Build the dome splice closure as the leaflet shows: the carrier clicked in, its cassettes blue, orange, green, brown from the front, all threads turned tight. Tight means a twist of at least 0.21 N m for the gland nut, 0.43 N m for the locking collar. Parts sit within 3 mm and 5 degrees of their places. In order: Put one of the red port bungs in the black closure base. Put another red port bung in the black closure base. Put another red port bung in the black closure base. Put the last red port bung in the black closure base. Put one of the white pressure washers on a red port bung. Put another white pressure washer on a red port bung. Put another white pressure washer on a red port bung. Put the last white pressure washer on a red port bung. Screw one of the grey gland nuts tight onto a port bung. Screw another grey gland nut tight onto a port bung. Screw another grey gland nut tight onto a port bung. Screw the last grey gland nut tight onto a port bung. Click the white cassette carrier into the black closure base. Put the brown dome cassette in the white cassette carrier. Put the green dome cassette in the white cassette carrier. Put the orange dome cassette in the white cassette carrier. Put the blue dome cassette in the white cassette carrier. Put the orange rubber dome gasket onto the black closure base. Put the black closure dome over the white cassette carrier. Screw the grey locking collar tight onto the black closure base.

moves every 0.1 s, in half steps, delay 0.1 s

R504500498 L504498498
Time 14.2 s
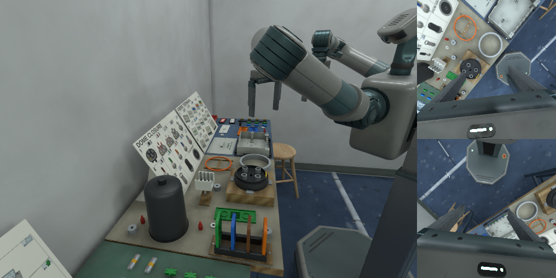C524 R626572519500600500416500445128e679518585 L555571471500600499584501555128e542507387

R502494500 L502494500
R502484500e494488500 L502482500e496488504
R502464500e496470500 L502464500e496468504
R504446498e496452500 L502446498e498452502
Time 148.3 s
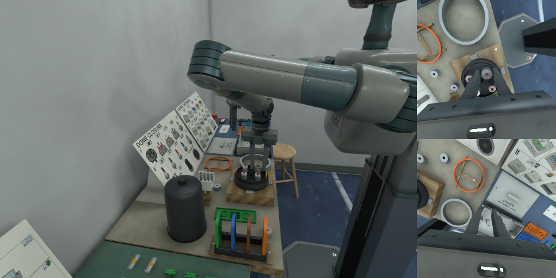C524 R528610523500600500488500599030e588536582 L547625448500600500595500468038e502514392

L502500498500364500500e495522492
L500500498500364500500
L500498498500364500500
L502498498500366500500
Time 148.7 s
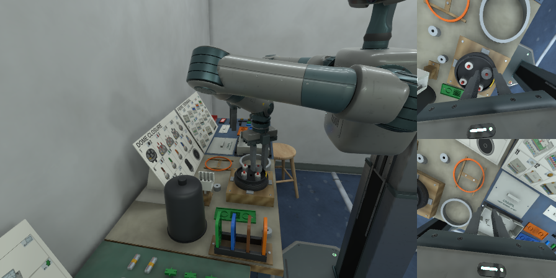C524 R528610523500600500488500599030e588536582 L547626448500600499590500543038e501517391

L502498496500366500500e493522485
L502498498500366500500
L502498498500364500500
L502500498500364500500e493524485
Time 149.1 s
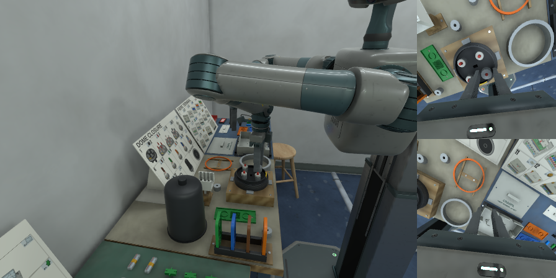C524 R528610523500600500488500599030e588536582 L547625448500600499534500594038e500520389

L502500498500364500500
L502498498500366502500
L502498498500366502500e497526492
L502498498502366502500
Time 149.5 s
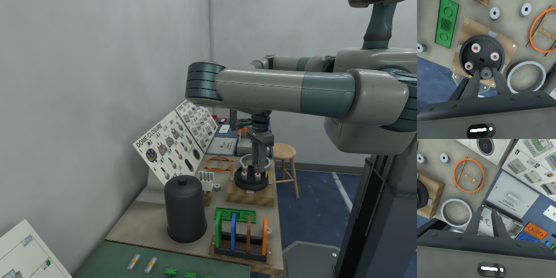C524 R528610523500600500488500599030e588536582 L547625448501600499457501590038e499525387

L502498498502364500500e497522488
L502498498502364500500
L500498498500364500500
L500500498500366500500
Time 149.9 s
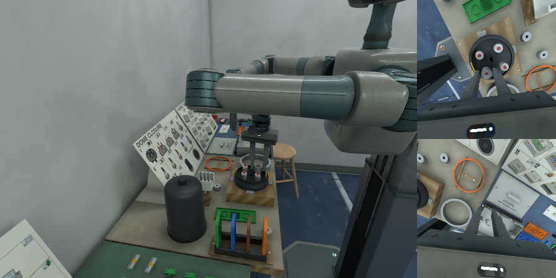C524 R528609523500600500488500599030e588536582 L547625448500600500406500534038e498528385

L502500498500366500500e499528492
L502498498500366500500
L502498498500366500500
L502498498500372500500
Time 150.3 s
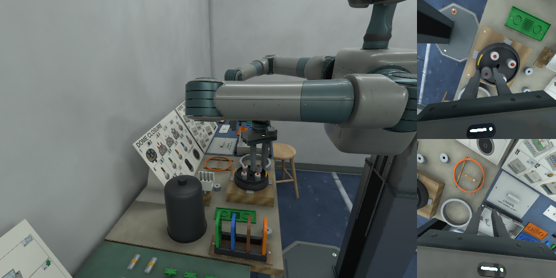C524 R528610523500600500488500599030e588536582 L547625448500600500409500458038e498533384

L500500498500408502500
L500498498500450502500e500506500
hold
hold
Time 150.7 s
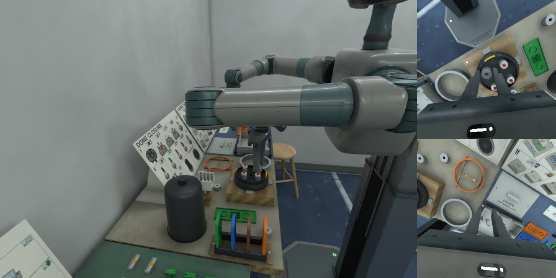C524 R528610523500600500488500599030e589536582 L547625448500600500449500414038e498537383

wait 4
L502498496
hold
hold
hold
L500500498500502500481
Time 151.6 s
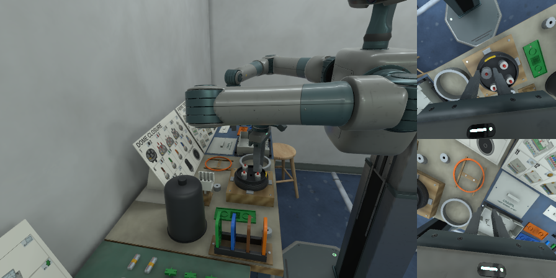C524 R528610523500600500488500599030e588536582 L547625448500600500449500414038e498537383

L500500498500512500500
L500500498500548500500
L500500498500590500500
L502500498500620500500e500476504
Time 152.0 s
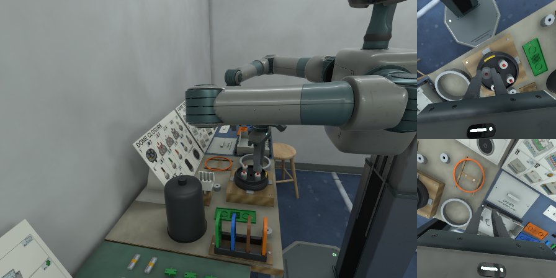C524 R528610523500600500488500599030e588536582 L547625448500600500443500418029e498536383

L502500498500634500500
L502500498500636500500e501470508
L502500498500638500500
L502500496500638498500e503470508
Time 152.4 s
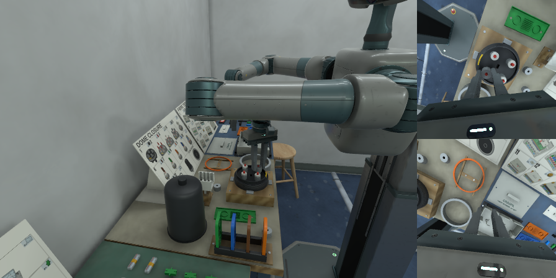C524 R528610523500600500488500599030e588536582 L547625448500600500403500476029e498532384

L500500496500638498500
L500500496500638500500
L500500496500638500500e505476510
L500500498500638500500
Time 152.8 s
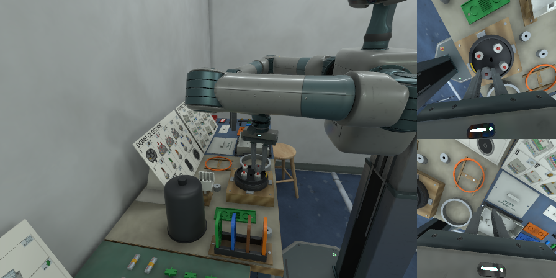C524 R528610523500600500488500599030e588536582 L547625448500600500415500553029e499527386

L500500498500638500500
L500500498500638500500e507478515
L500500498500638500500
L500500498500638500500
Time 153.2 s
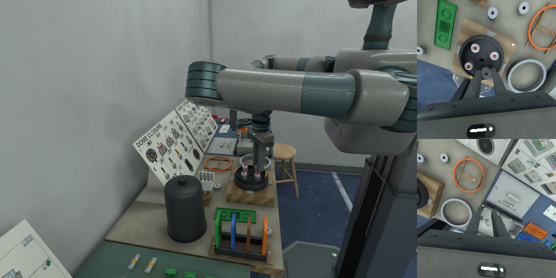C524 R528610523500600500488500599030e588536582 L547625448501600500479500598029e499523387

L500500498500638500500e507478515
L500500498500638500500
L500500498500638500500
L500500498500638500500e505480510
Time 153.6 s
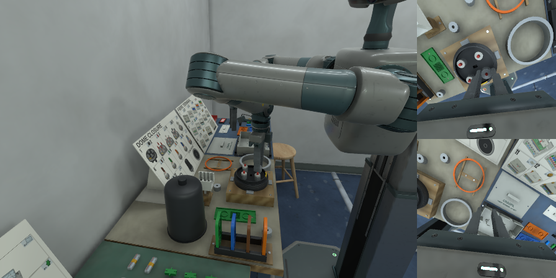C524 R528609523500600500488500599030e588536582 L547625448500600500564500577029e500518390

L500500498500638500500
L500500498500638500500
L500500498500630500500e505480508
L500500498500594500500
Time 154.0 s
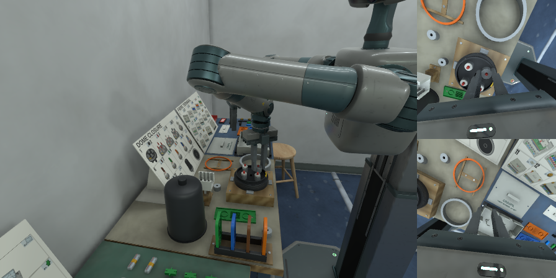C524 R528610523500600500488500599030e588536582 L547625448500600499600500508029e501515392

hold
L500500498500518500500
hold
hold
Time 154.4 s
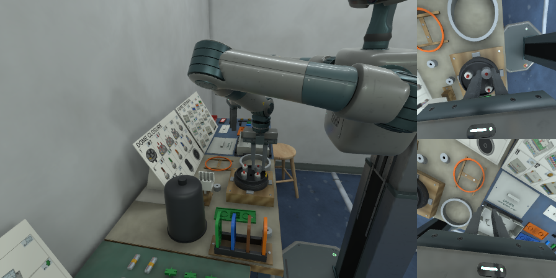C524 R528610523500600500488500599030e588536582 L547625448500600499597500478029e502513392

hold
L500500498500520500500
L500500498500536500500
L500500498500536500500
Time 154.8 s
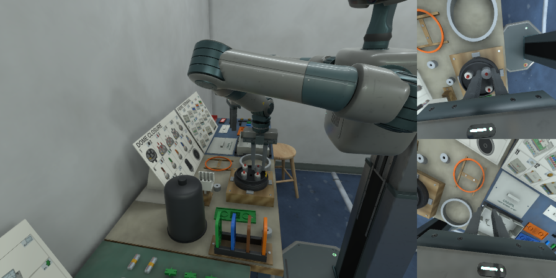C524 R528610523500600500488500599030e588536582 L547625448500600500597500475029e502513392

hold
L500500498
hold
hold
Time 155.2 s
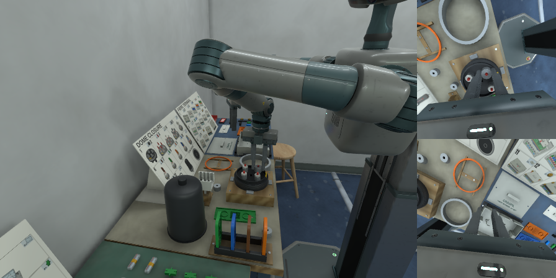C524 R528610523500600500488500599030e588536582 L547625448500600500592500461029e502513392

L500500498500502500511
hold
hold
hold
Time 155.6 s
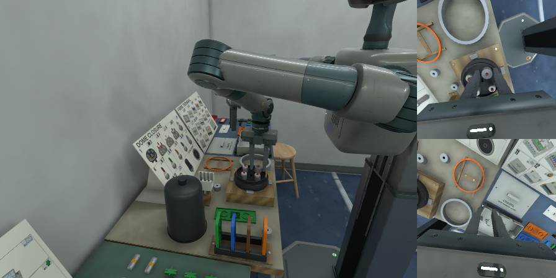C524 R528610523500600500488500599030e588536582 L546626448500600499592500460040e502513392

hold
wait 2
L502476498
L506452496
L523424494e513438491
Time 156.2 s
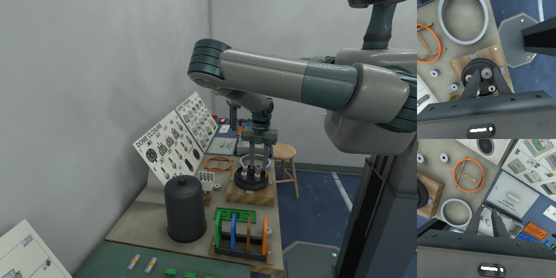C524 R528610523500600500488500599030e588536582 L547623448500600500592500460040e502511392

L543418487e518432499
L565444485
L576484482
L566518483500500500500
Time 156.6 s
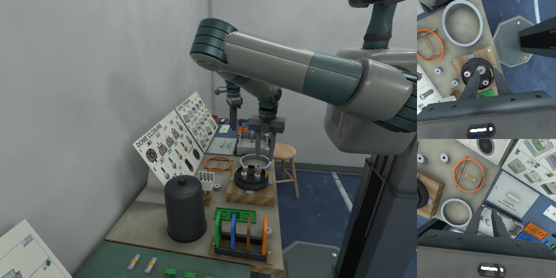C524 R528609523500600500488500599030e588536582 L554613447500600500592500460040e505502392

L547528488
L525522492
hold
hold
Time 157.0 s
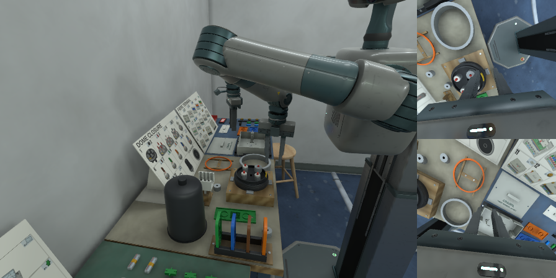C524 R528610523500600500488500599030e588536582 L561617445499600500592500460040e506506399

hold
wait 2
B496500500
B485498500
B469497501
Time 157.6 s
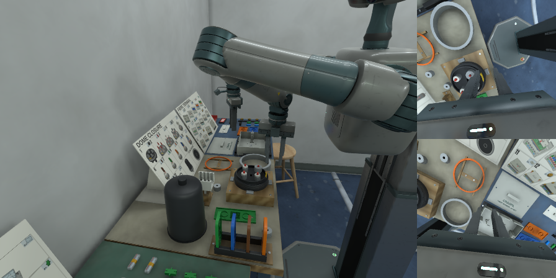C524 R528610523500600500488500599030e589536582 L561617445500600500592500460040e506506399

L510496497 B454495502
B444494502
B442493502
B446494502
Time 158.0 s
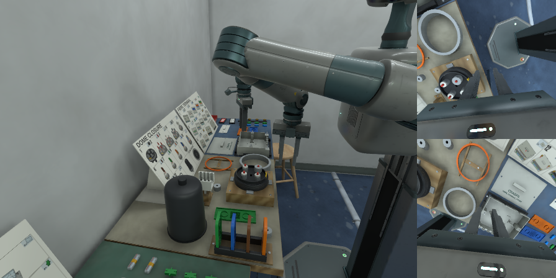C524 R545609521500600500487500599030e605536580 L578617443500600500592500461040e523506397

B457496502
B472498501
B488499500
hold
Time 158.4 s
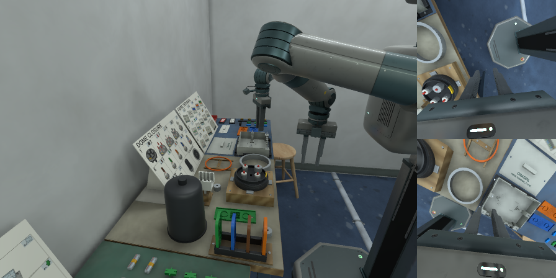C524 R563609518499600500487500599030e622536578 L597616440499600500592501461040e541506393

hold
hold
hold
hold
